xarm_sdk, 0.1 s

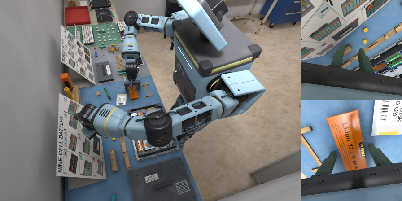R 328 -239 21, 0 0 -100, 100 -6 0, 80. L 587 130 161, 0 -2 -100, -80 -60 1, 34. Base. Camera 475 556 988, -21 -55 -81, -96 29 5
right.set_servo_cartesian([327.9, -239.5, 20.9, -180.0, 0.1, 86.4])
right.set_gripper_position(621)
left.set_servo_cartesian([587.4, 129.8, 161.5, 179.4, -0.8, -53.1])
left.set_gripper_position(262)
base.move(0.0, 0.0, 0.0)

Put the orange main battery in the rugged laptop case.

right.set_servo_cartesian([327.9, -239.5, 21.0, -180.0, 0.1, 86.4])
right.set_gripper_position(358)
left.set_servo_cartesian([587.3, 130.0, 161.2, 179.4, -0.8, -53.1])
base.move(-0.2, -0.1, 0.0)
